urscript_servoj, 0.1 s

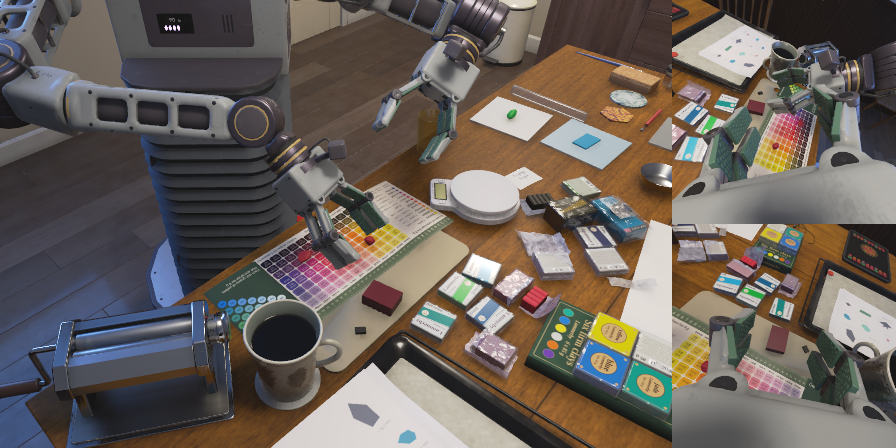R joints 78 4 -90 86 -130 45 37, 570 295 122, 42 64 -64, 84 -54 1, 79. L joints -37 54 51 134 97 -62 13, 460 372 232, 65 -52 -55, -23 -83 51, 79. Torso joints 246. Camera 1152 240 676, -74 3 -67, 3 100 1
servoj([1.3670, 0.0657, -1.5707, 1.5016, -2.2657, 0.7786, 0.6483]) # right
rq_move(76) # right
servoj([-0.6484, 0.9496, 0.8988, 2.3429, 1.6870, -1.0854, 0.2338]) # left
rq_move(74) # left
set_torso([0.246])

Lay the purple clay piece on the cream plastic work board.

servoj([1.3883, 0.1070, -1.5560, 1.5703, -2.2480, 0.8117, 0.6587]) # right
rq_move(58) # right
servoj([-0.6489, 0.9494, 0.8978, 2.3418, 1.6860, -1.0849, 0.2322]) # left
